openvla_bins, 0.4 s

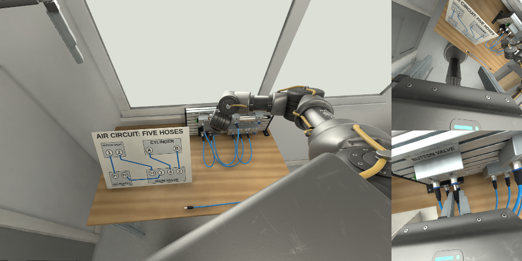R 89 -7 839, -4 16 99, 100 -6 5, 13. L -255 -107 254, 0 63 78, 89 -35 29, 110. Base. Head -27 51. Camera 808, 0 -63 -78

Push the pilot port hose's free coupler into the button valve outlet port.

127 118 136 128 128 128 24 128 128 128 128 128 128 255 128 128 128 128 128
